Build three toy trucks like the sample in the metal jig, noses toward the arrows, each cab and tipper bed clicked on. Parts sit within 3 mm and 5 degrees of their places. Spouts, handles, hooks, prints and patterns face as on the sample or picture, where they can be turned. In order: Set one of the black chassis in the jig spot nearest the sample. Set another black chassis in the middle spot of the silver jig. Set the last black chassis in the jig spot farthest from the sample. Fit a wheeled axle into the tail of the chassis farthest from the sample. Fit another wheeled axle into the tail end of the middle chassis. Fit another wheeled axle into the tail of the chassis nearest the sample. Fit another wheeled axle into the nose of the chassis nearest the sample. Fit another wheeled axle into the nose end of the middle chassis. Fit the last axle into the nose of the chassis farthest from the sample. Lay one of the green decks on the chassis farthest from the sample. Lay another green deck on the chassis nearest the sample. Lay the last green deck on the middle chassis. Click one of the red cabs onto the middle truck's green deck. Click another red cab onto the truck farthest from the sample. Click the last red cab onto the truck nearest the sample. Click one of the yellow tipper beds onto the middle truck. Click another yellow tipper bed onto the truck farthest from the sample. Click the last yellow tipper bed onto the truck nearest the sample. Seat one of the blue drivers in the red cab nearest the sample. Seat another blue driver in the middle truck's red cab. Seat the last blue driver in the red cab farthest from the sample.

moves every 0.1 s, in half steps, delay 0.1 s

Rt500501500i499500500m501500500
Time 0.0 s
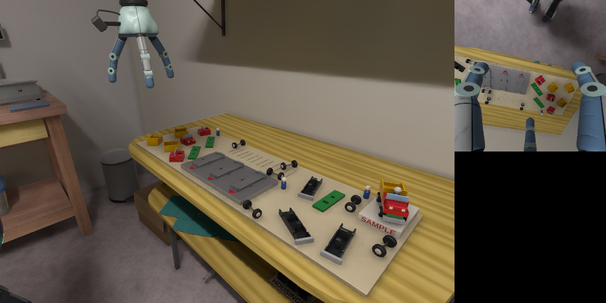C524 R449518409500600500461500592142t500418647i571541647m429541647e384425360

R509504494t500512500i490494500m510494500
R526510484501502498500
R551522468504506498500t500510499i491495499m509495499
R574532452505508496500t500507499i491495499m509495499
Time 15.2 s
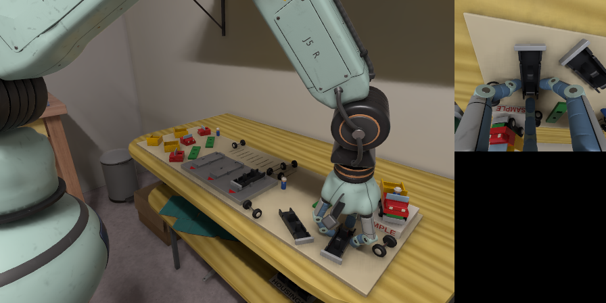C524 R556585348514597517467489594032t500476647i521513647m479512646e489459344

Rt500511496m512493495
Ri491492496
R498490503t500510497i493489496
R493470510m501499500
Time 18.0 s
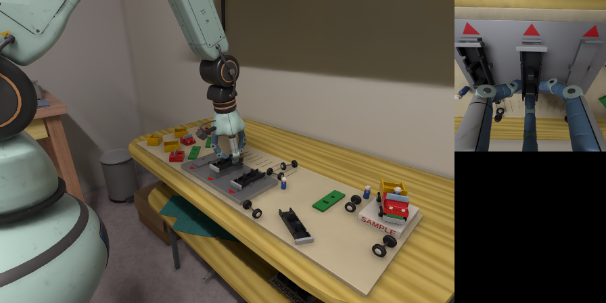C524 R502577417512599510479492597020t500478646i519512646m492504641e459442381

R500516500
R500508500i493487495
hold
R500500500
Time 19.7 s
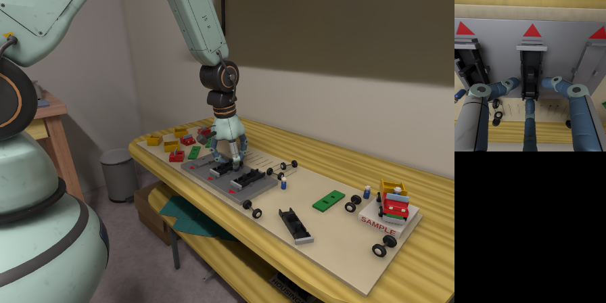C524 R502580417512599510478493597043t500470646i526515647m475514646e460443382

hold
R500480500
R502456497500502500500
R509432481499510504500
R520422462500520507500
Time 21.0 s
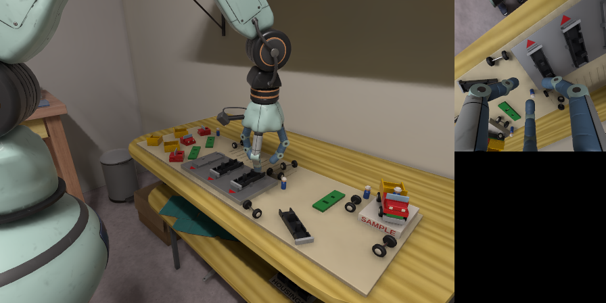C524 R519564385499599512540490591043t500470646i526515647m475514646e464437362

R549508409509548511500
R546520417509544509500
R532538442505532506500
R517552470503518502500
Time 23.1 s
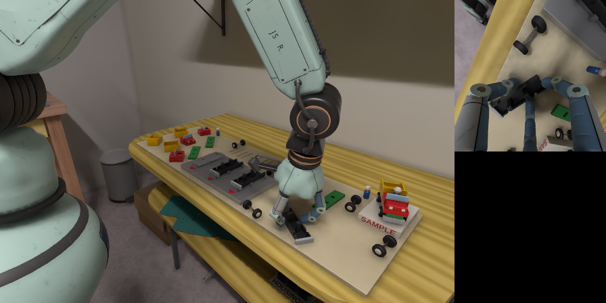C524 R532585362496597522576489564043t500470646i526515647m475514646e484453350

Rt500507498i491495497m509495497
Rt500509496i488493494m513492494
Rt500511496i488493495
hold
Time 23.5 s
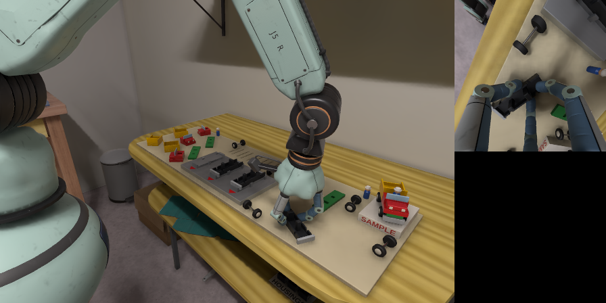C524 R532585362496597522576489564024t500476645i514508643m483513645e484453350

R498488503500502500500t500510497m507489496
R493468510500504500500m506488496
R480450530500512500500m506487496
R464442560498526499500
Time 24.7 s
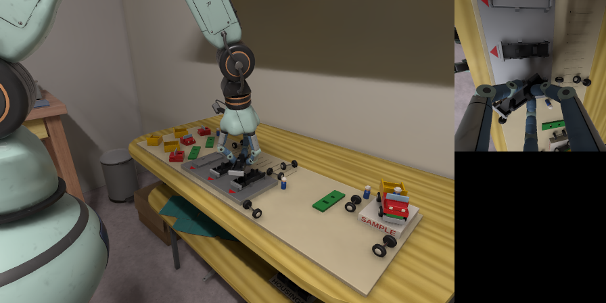C524 R506569403508598517599490510020t500477646i508505641m483513646e459436368

R438502603500544503500
R437506600500544503500
R444516590500540503500
R454530573500532503500
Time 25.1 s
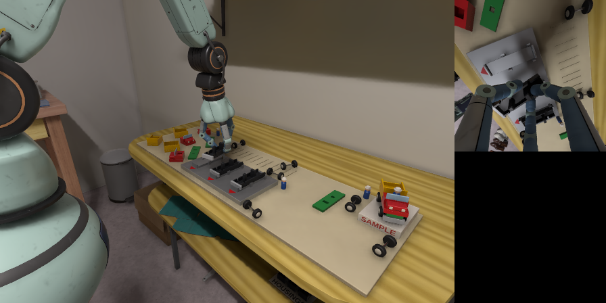C524 R493570425512599512597491479020t500477646i508505641m481512646e452437379

R470534548500522503500
R488526521
R495514504
hold
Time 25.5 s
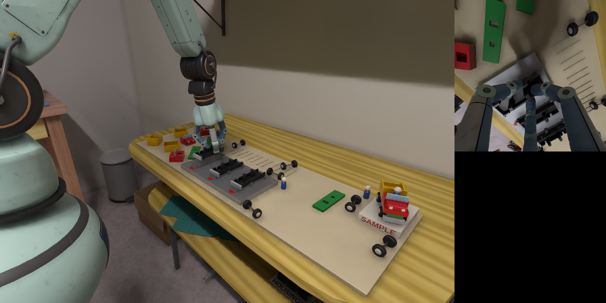C524 R488576434512599510594492467020t500477646i508505641m481512646e451442388

hold
hold
R500502497504506498500
R498506496507510497500
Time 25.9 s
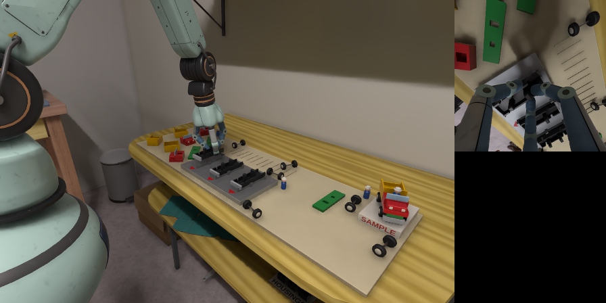C524 R488576434512599511594492466020t500477646i508505641m481512646e451442388

R498512499m507486494
R500518500
R500516500
R500510500
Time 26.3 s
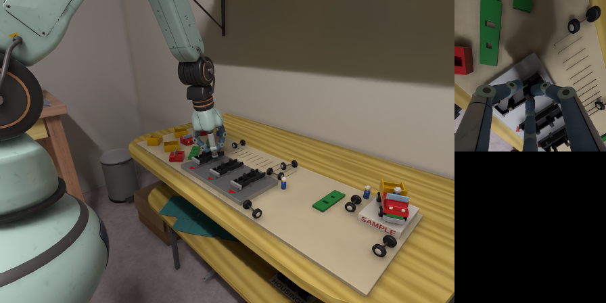C524 R488579433514598513592492462020t500477646i508505641m480511646e452443389

hold
R500502500
hold
hold
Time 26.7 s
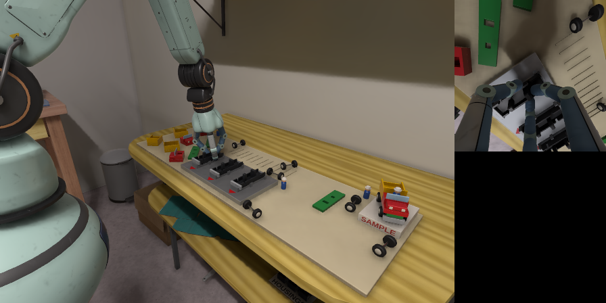C524 R488580433514598513592492462020t500477646i508505641m481511646e453443390

Rt501507497m507492496
Rt500502499m502497499
Rt500499500i501501500m499500500
Rt500497500i503502500m497501500
Rt500495500i505503501m495502500
Rt500494500i511506503m494503500
Ri512507504
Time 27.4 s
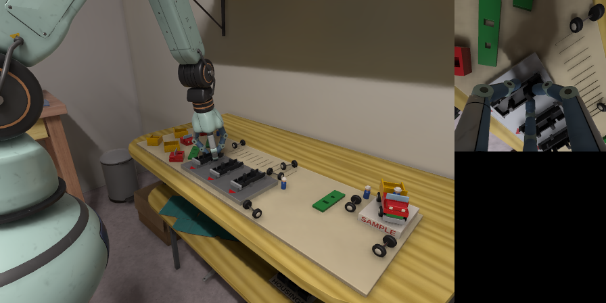C524 R488580433514598513592492462029t500472646i511507641m478513646e453443390

R500498500t500499500i511506504
Ri508504503m499500500
hold
hold
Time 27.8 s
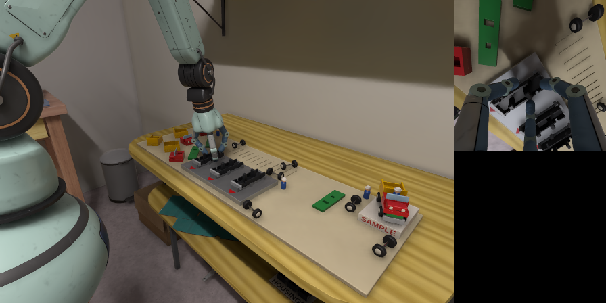C524 R488580433514598513592492462042t500470646i524514646m474515646e453443389

R500480500t500489500i511507500m490506500
R505460504500498500500i511506500
R523458526495486504500
R546464556491472506500
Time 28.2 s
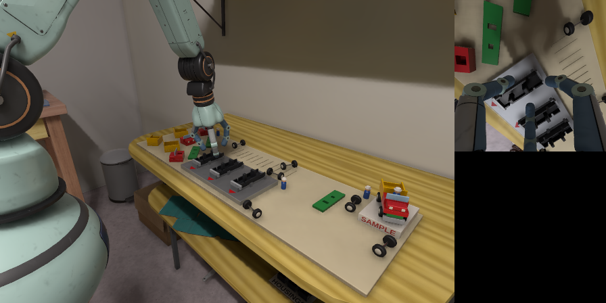C524 R489574434513598513593492464062t500461646i533519646m466519646e451441387

R559482575489464509500
R565494584489460509500
R567502585487458508500
R563506580488460506500
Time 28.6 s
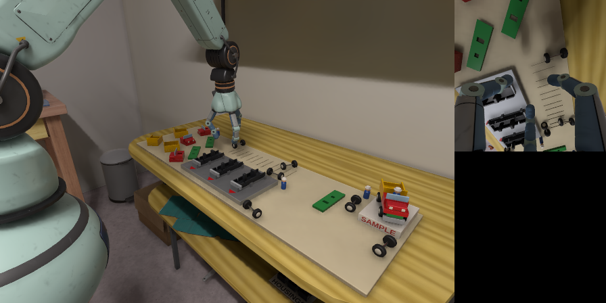C524 R501571450504600507600497492066t500459646i536520646m464521646e457449393

R552514565490466503500
R538522547494476501500
R520520527497488500500
R507514510
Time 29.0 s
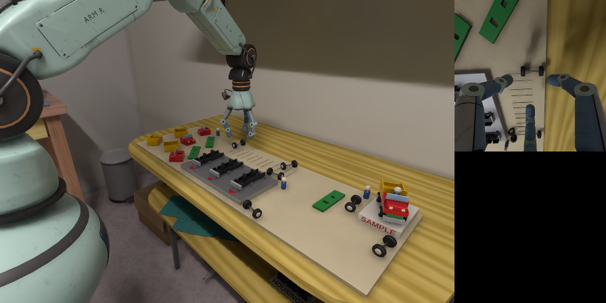C524 R511574462500600500599500514066t500459646i536520646m464521646e464466403

R502506501
R500502500501500498500
R500500500
hold
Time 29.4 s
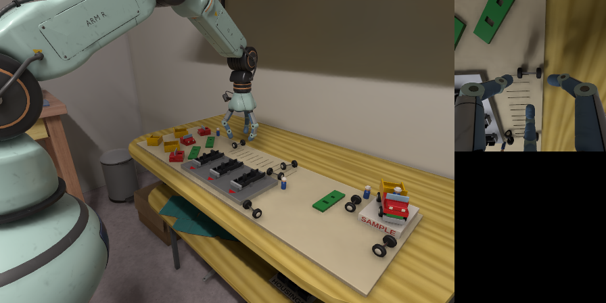C524 R512576463500600500599500515066t500459646i536520646m464521646e465469405

R500502500
R498514499
R497528498
R498536499500502500500
R500536500
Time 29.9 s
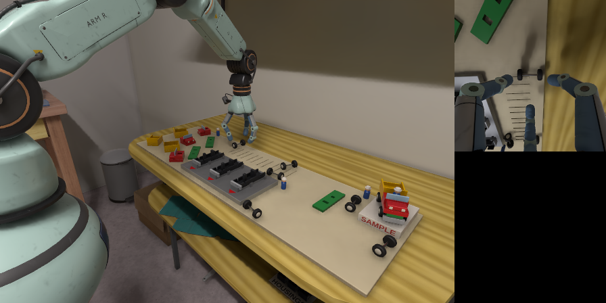C524 R511579463500600500599500515066t500459646i536520646m464521646e465470405

R500528500
R500518500
hold
hold
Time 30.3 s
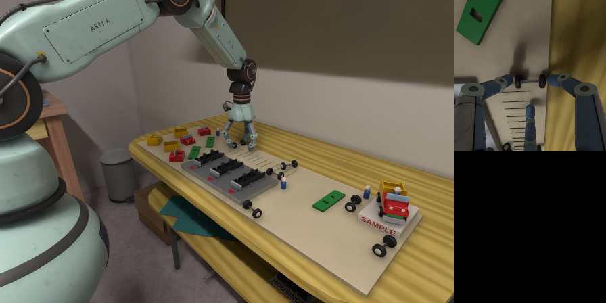C524 R511585463500600500599500514066t500459646i536520646m464521646e466473406

hold
Rt500511500i490495500m510494500
hold
Rt500511500i490495500m510494500
Rt500500499i499498499m500500499
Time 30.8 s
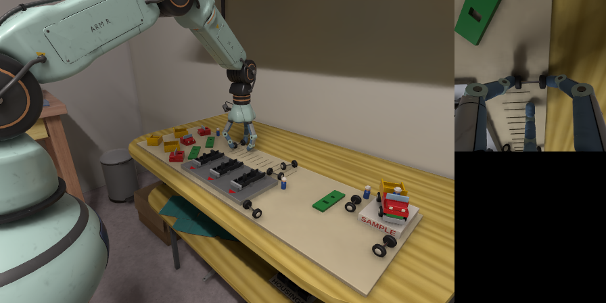C524 R511585463500600500599500514053t500466647i530518646m470517646e466473406

Rt500503498i496495498m502499498
hold
R500488497500496500500t500507499i493494498m505497499
R495466494500490500500
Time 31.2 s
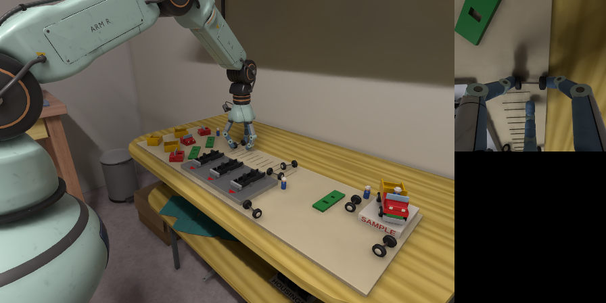C524 R511585463500600500599500514050t500466646i529518646m474515645e466473406

R487450483500470500500
R476446468500444500500i495492498
R467452457500424500500
R464464451497414500500
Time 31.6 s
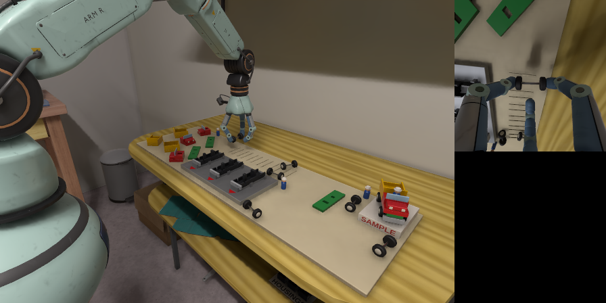C524 R508576459500600501593499536046t500467647i528519646m478513645e463464402

R465478450497410500500
R462490450497408500500
R460496449500408500500
R463498449500410500500
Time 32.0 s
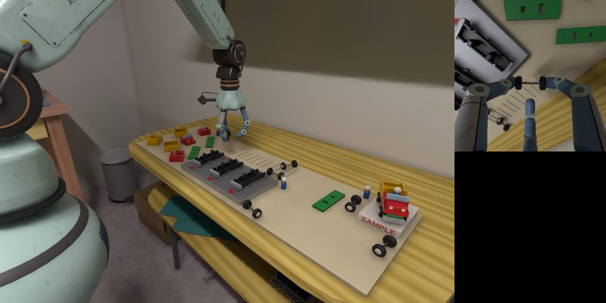C524 R500570448500600500551500586046t500467647i529518646m478513644e458452396

R467506454497416500500
R471518462497428500500
R482524474499452502500
R492522487500478500500t500506498i496492498
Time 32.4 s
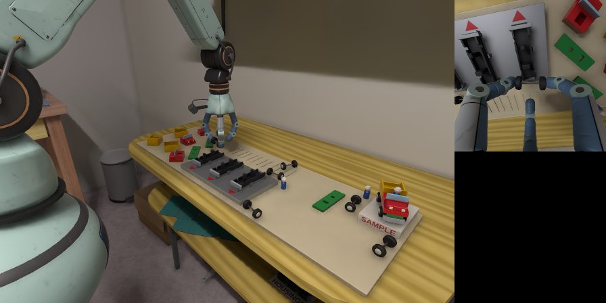C524 R493572438500600500491500600046t500467647i529518646m478513644e455446391

R498514496
R498506499
R500502500499500502500
hold
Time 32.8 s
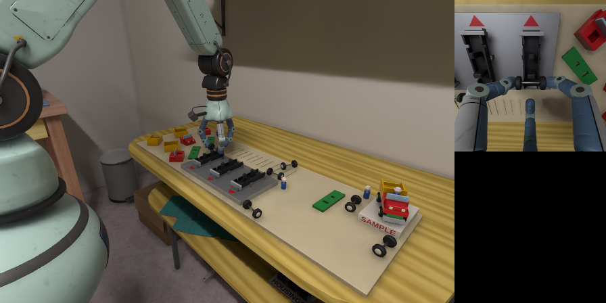C524 R492575437500600500482500598046t500467647i530518646m478513644e456447392

R500500500500500500500
R502500501
R502504504499500502500
R502508504
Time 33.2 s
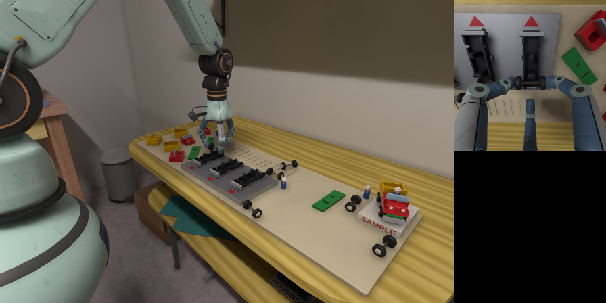C524 R492575437500600500481500598046t500467647i530518646m478513644e456447392

R503510502
R502510501502500501500
R500510500
R498510499
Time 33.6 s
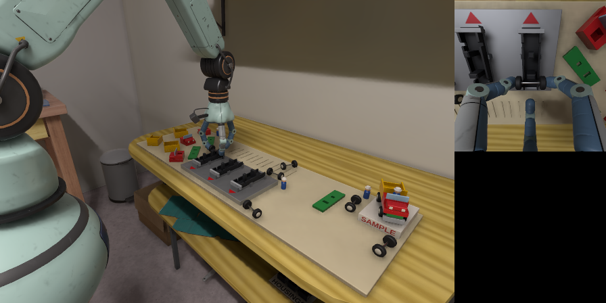C524 R492577437499600500481500598046t500467647i530518646m478513644e457449393

R500512500
R500512500
R500512500
R500508500
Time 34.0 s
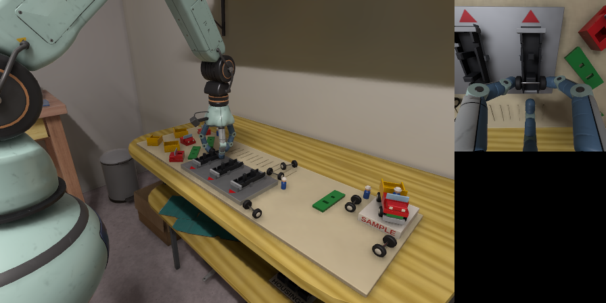C524 R492580437498600500481500598046t500467647i530518646m478513644e458450394

hold
hold
R500498500i495494499
Rt500502499i498497499
R500498500t500499500i501500500
